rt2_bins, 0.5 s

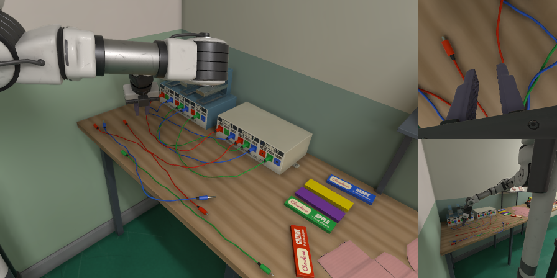R 671 253 76, 16 32 -93, 90 -44 1, 23. Base. Camera 152 -550 631, 61 55 -58, 70 -71 6

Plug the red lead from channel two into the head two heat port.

0 106 175 118 128 128 170 202 128 128 128
